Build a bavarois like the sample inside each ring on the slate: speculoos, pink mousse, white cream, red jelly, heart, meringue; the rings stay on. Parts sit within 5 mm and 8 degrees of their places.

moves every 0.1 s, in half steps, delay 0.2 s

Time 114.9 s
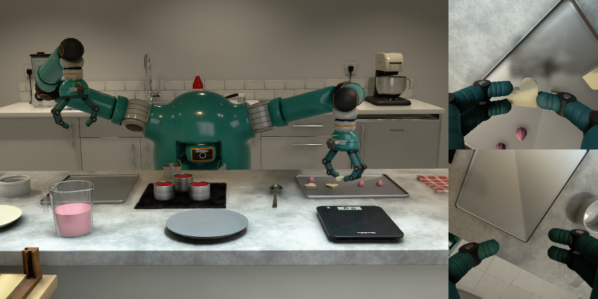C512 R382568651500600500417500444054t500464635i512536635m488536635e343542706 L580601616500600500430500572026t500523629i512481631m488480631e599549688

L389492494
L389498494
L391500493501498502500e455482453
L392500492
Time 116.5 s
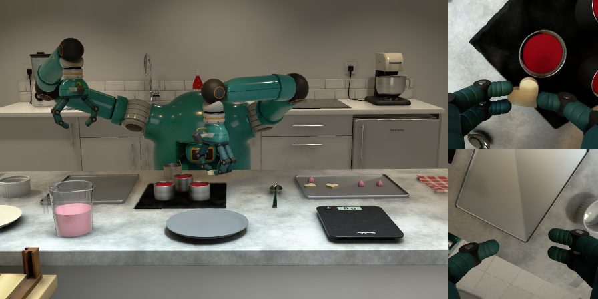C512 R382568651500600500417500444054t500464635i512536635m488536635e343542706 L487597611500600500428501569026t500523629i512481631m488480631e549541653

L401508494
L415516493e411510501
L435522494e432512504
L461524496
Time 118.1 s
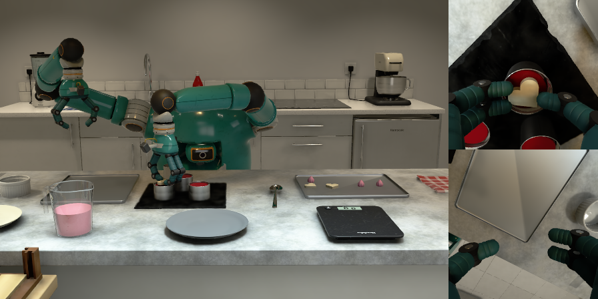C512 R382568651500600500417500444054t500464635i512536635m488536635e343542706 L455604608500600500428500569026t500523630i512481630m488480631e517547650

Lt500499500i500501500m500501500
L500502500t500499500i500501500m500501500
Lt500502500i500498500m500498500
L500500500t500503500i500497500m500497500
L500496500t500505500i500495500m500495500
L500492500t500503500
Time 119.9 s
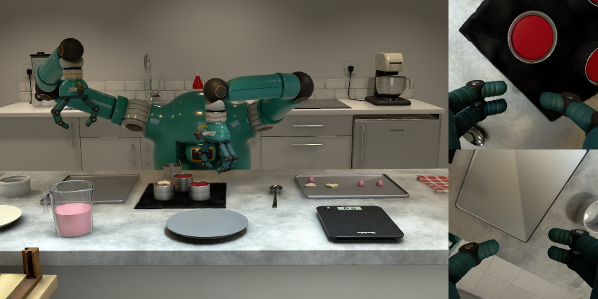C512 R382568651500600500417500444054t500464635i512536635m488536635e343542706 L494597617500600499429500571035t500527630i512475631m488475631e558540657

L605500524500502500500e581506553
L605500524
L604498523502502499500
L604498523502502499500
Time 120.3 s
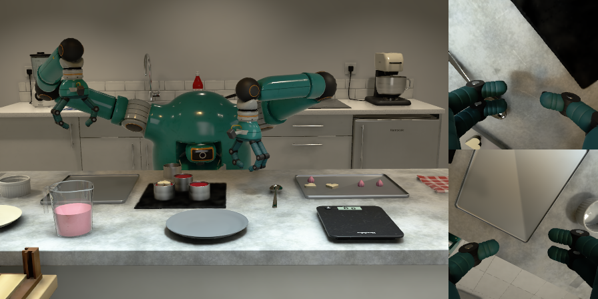C512 R382569651500600500417500444054t500464635i512536635m488536635e343542706 L517597623500600500430500572035t500527630i512475631m488475631e578541667

L604500523
L604502523500502500500
L601508522
L594516523500502497500
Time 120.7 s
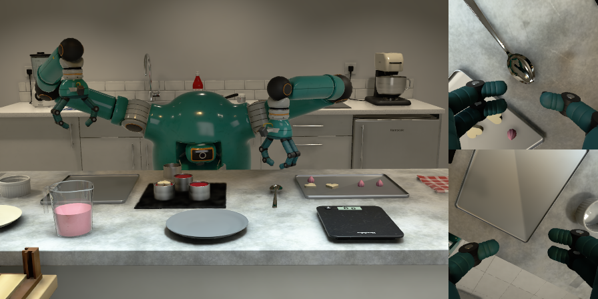C512 R382568651500600500417500444054t500464635i512536635m488536635e343542706 L540597628500600500431500573035t500527630i512475631m488475631e593545681

L573528517500502497500
L550536512500502500500
L525534504500502500500
L508528501
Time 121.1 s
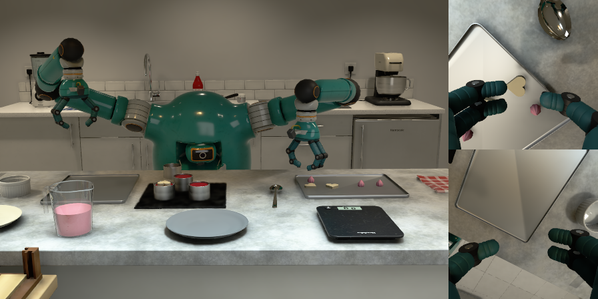C512 R382568651500600500417500444054t500464635i512536635m488536635e343542706 L560601633500600500432500574035t500527630i512475631m488475631e602549694

L500516500
hold
hold
L498512501t500499500m500501500e498494501
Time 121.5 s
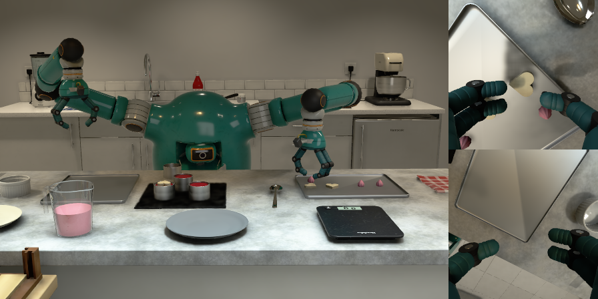C512 R382568651500600500417500444054t500464635i512536635m488536635e343543706 L563607633500600500433500574035t500527630i512475631m488475631e604550696

L498524501t500497499i500502499m500502499
L499528498500498500500t500497500i500502500
L500528500t500498499
L500522500i500501500m500501500
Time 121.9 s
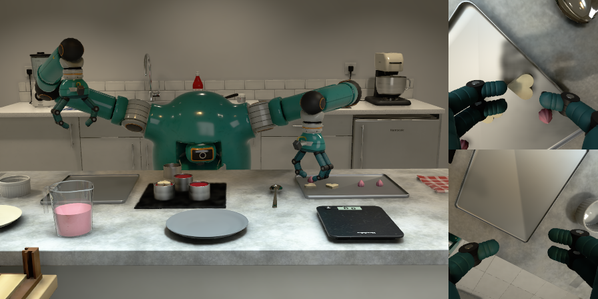C512 R382568651500600500417500444054t500464635i512536635m488536635e343542706 L563609633500600500433500574034t500526630i512475630m488475631e603550696

L500516500t500501500m500500501
Lt500499500i500502500m500501500
Lt500500501i500501500
hold
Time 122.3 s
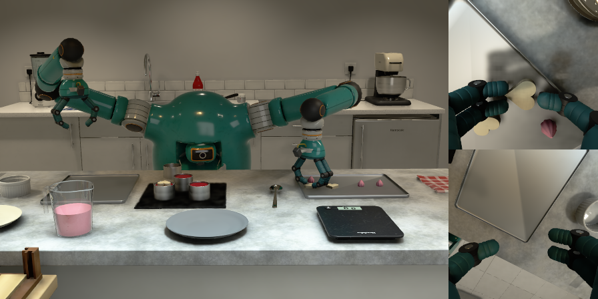C512 R382568651500600500417500444054t500464635i512536635m488536635e343542706 L563614633500600500432500574031t500524629i512477630m488476630e604551696

L500500500
Lt500496500i500504500m500504500
Lt500495500i500505500m500505500
L500498500
Lt500496499i500505500m500505500
L500498500t500501499i500501500m500501500
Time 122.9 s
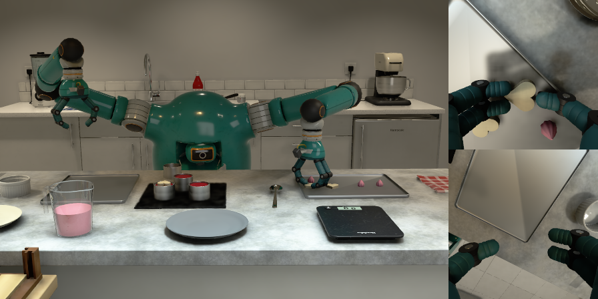C512 R382568651500600500417500444054t500464635i512536635m488536635e343542706 L563614633500600500432500574025t500522630i512480630m488480630e604551696

L500498500t500500498i500501499m500501499
hold
Lt500498499i500502499m500502499
Lt500498500
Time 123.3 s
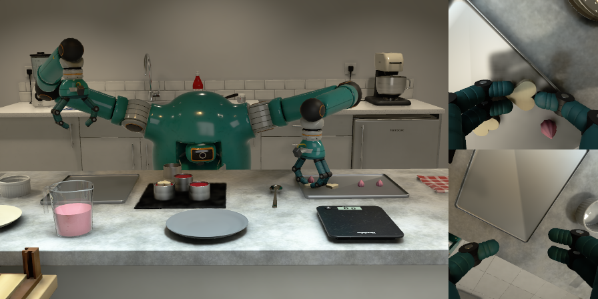C512 R382568651500600500417500444054t500464635i512536635m488536635e343542706 L563614633500600500432500574022t500521629i512482631m488481631e604551696

hold
L500498500
L500496500
L500494500
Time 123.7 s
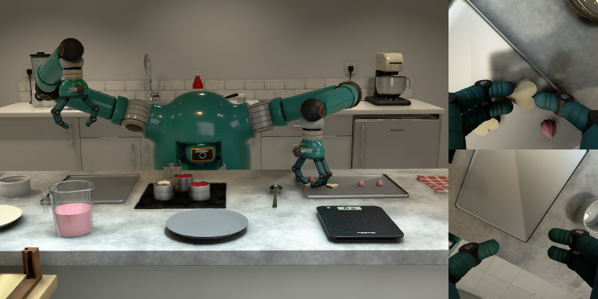C512 R382568651500600500417500444054t500464635i512536635m488536635e343542706 L563614633500600500432500574022t500521629i512482630m488482630e604551696

L497478500500498500500
L493460500500494500500
L473440499500480500500
L449428497500464500500
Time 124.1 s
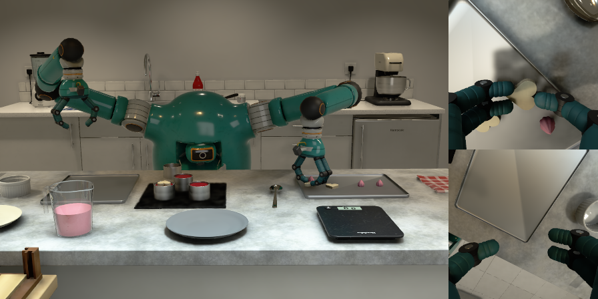C512 R382568651500600500417500444054t500464635i512536635m488536635e343542706 L563610633500600500432500573022t500521629i512482630m488482630e603550696

L422440496500450500500
L402460495500438500500e461470447
L393480497501434502500e452470441
L390492496501432502500e446472440
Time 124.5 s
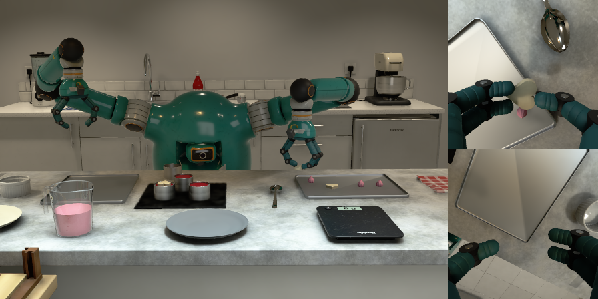C512 R382568651500600500417500444054t500464635i512536635m488536635e343542706 L550597633500600500413500549022t500521629i512482630m488482630e597545687

L389498494501430502500e441474439
L389498494501430502500e432472440
L389500494500432500500
L390502496500432500500
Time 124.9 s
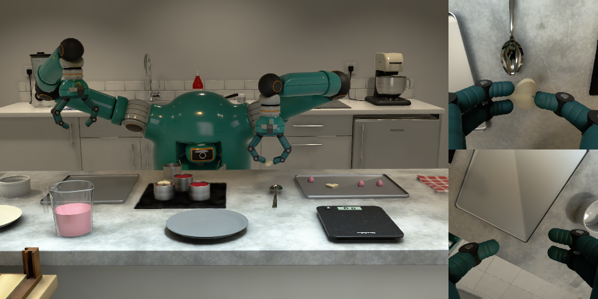C512 R382568651500600500417500444054t500464635i512536635m488536635e343542706 L529595632500600500400500507022t500521629i512482630m488482630e588540677

L390500496500432503500
L389500494500432503500e411474460
L389500494500432500500e404472467
L387502496500430500500e399478470
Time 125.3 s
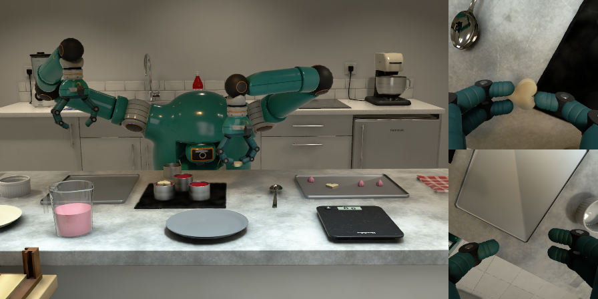C512 R382568651500600500417500444054t500464635i512536635m488536635e343542706 L504595631500600500410500457022t500521629i512482630m488482630e570535665

L392506495501430502500e401486477
L399510495498432501500
L417524497498432501500
L438530499498434501500
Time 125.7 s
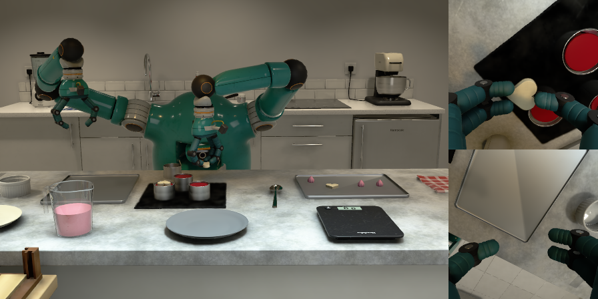C512 R381568651500600500417500444054t500464635i512536635m488536635e343543706 L477596630501600501448501415022t500521629i512482630m488482630e543530658

L467534498501442502500
L487528499501456502500
L500516500500476500500
L500504500498492501500
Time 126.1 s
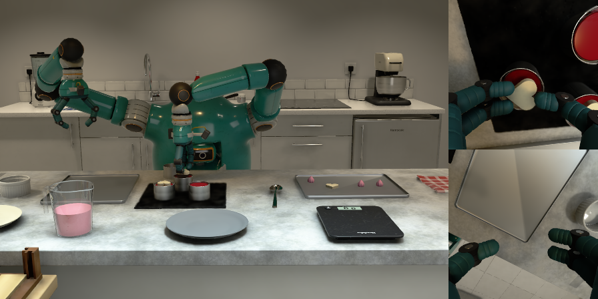C512 R381568651500600500417500444054t500464635i512536635m488536635e343543706 L466601629501600500487500401022t500521629i512482630m488482630e534530657

hold
hold
L501502502i500501500m500501500
L500504503t500499500
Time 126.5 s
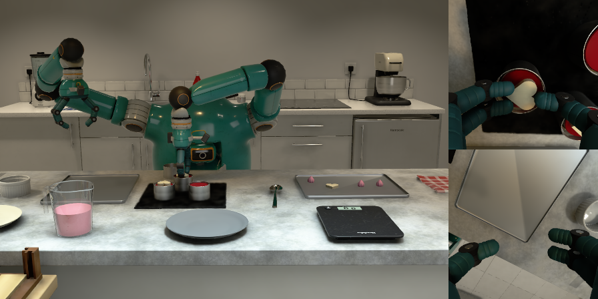C512 R382568651500600500417500444054t500464635i512536635m488536635e343543706 L466603629500600500498500400022t500521629i512482630m488482630e534531657

L500502503t500501500i500499500m500499500
Lt500503500i500498500m500498500
L500498500t500504500i500496500m500496500
L503494500t500506500i500493500m500493500
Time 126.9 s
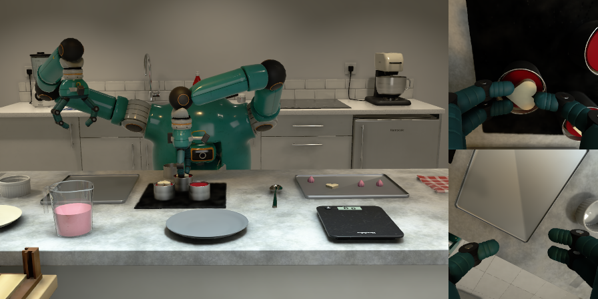C512 R382568651500600500417500444054t500464635i512536635m488536635e343543706 L466604630500600500498500400022t500521629i512482631m488482631e534531657

L510482500i500493500
L524472500
L554472501500496500500m500498500
L584478502500490500500e575480523
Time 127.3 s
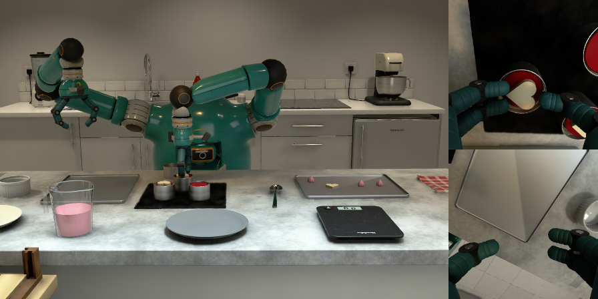C512 R381568651500600500417500444054t500464635i512536635m488536635e343543706 L467602630500600500498500400033t500526629i512476631m488476631e535530657

L602488502500486500500e588484529
L609494502502482499500e592494531
L609498502502482499500e590502535
L609500502500482500500
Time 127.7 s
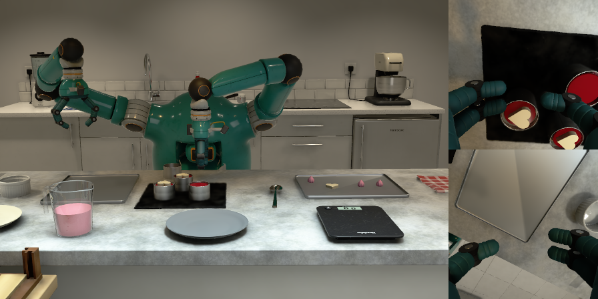C512 R382568651500600500417500444054t500464635i512536635m488536635e343542706 L483597630500600499504499400037t500528629i512474631m488474631e550526662

L609500502500482500500
L609500502502482499500
L609500502502482499500
L607500503502482499500
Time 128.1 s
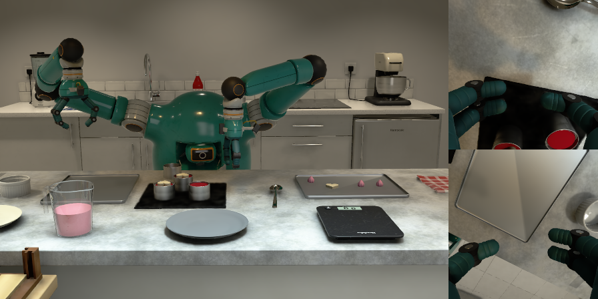C512 R382568651500600500417500444054t500464635i512536635m488536635e343543706 L507597630499600499518500402037t500528629i512474631m488474631e570528670

L608500501499482498500
L609500502499482498500
L609500502502482499500
L608500501502482499500
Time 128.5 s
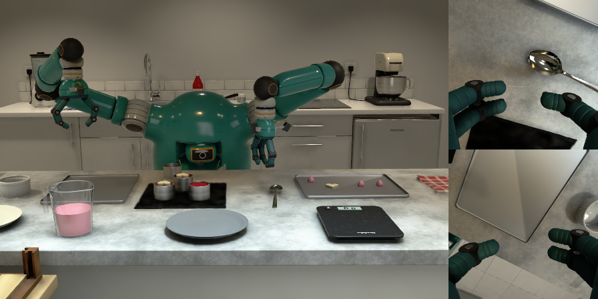C512 R382568651500600500417500444054t500464635i512536635m488536635e343542706 L531597631499600500531500405037t500528629i512474631m488474631e586534681

L608500501499482498500
L610500501499482498500
L606506502499482498500
L599516502500482500500
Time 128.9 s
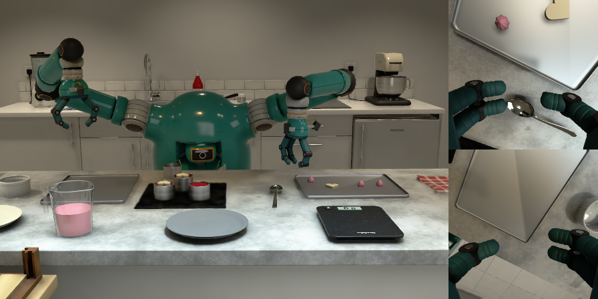C512 R382568651500600500417500444054t500464635i512536635m488536635e343543706 L555597631500600500544500410037t500528629i512474631m488474631e598541692

L576528501502482499500
L552536501500482497500
L527534501499486498500
L510528500500490500500
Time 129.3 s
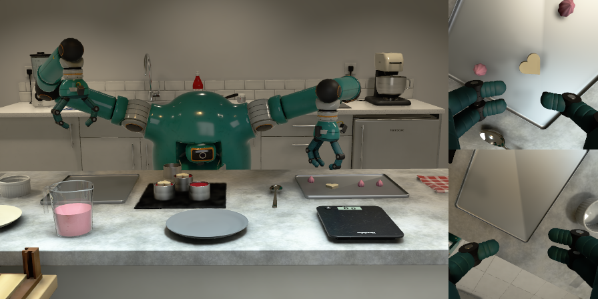C512 R382568651500600500417500444054t500464635i512536635m488536635e343543706 L575601632499600500556501417037t500528629i512474631m488474631e604547701

L500516500500494500500
hold
hold
L500500500
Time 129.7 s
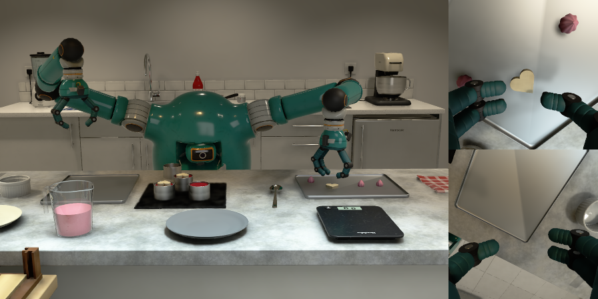C512 R382568651500600500417500444054t500464635i512536635m488536635e343542706 L579606632500600500562500422037t500528629i512474631m488474631e605549702

L500502500
L502512499
L500524497500498500500
L499530498
L499528498
